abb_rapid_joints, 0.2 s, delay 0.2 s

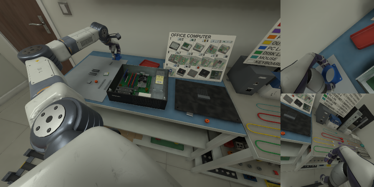R joints 120 78 -103 139 75 -79 63, 421 -270 186, 0 0 -100, 100 0 0, 37, tips 15 20 124, 24 73 125, 6 73 125, -10 40 66, -22 39 60. L joints 106 90 -103 75 80 -58 17, 493 701 122, 0 -2 -100, -88 -48 1, 46, tips 15 -16 124, 24 -77 125, 6 -77 125, -10 -43 56, -22 -42 51. Torso joints 598. Base. Head 45 48. Camera 105 56 508, 47 48 -74, 71 -70 0
T_ROB_R: MoveAbsJ [120.5,78.2,-102.6,139.3,74.6,-78.9,62.7], vmax, fine, tool0;
T_ROB_R: g_MoveTo 37.4;
T_ROB_R: Set_thumb [14.5,20.4,124.0];
T_ROB_R: Set_index [23.9,72.6,125.2];
T_ROB_R: Set_middle [6.4,72.9,125.1];
T_ROB_R: Set_ring [-9.9,40.0,65.9];
T_ROB_R: Set_little [-21.6,39.0,59.6];
T_ROB_L: MoveAbsJ [105.9,89.9,-102.6,75.0,80.1,-57.6,16.6], vmax, fine, tool0;
T_ROB_L: g_MoveTo 46.1;
T_ROB_L: Set_thumb [14.9,-15.9,124.3];
T_ROB_L: Set_index [24.0,-77.2,125.3];
T_ROB_L: Set_middle [6.3,-76.8,125.3];
T_ROB_L: Set_ring [-10.0,-42.6,55.8];
T_ROB_L: Set_little [-21.9,-42.3,51.2];
Set_torso [597.7];
Set_base [0.0,0.0,0.0];
Set_head [45.2,48.0];

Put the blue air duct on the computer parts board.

T_ROB_R: Set_thumb [14.6,20.3,124.0];
T_ROB_R: Set_index [23.7,72.8,125.0];
T_ROB_R: Set_middle [6.4,73.1,125.2];
T_ROB_R: Set_ring [-10.0,40.2,65.5];
T_ROB_R: Set_little [-21.3,39.1,59.3];
T_ROB_L: MoveAbsJ [96.8,88.1,-107.6,72.3,79.0,-44.8,24.5], vmax, fine, tool0;
T_ROB_L: g_MoveTo 31.3;
T_ROB_L: Set_thumb [15.8,-28.6,122.4];
T_ROB_L: Set_index [23.7,-70.5,124.7];
T_ROB_L: Set_middle [6.0,-70.0,124.3];
T_ROB_L: Set_ring [-10.5,-42.1,56.3];
T_ROB_L: Set_little [-21.4,-41.5,52.0];
Set_base [-0.1,0.1,0.0];
Set_head [45.1,48.0];
